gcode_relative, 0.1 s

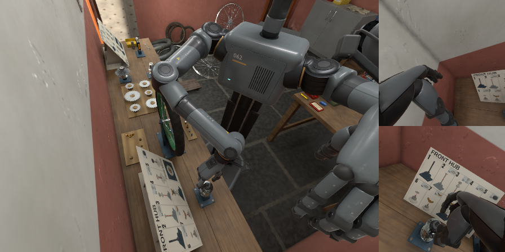R 485 65 186, 5 15 -99, 83 -56 -4, 15, tips 18 24 108, 26 68 109, 6 44 75, -13 40 67. L 560 233 641, 0 0 -100, -100 0 0, 96, tips 17 13 122, 29 -106 123, 6 -107 125, -18 -107 121. Base. Camera 757 111 892, -53 -32 -79, -56 83 5

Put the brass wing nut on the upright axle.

T1 G91 G1 X-0.3 Y0.1 Z4.2 A-2.6 B0.8 C0.0 S15.9
